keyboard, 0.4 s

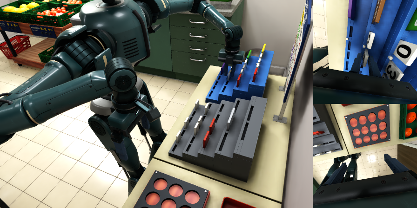R -104 473 437, 0 100 0, -45 0 -89, 110. L 302 654 1003, 0 100 -2, 89 -1 -45, 22. Base. Camera 756, -6 63 78, 100 10 0

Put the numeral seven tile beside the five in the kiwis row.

L> a2 r26 s2
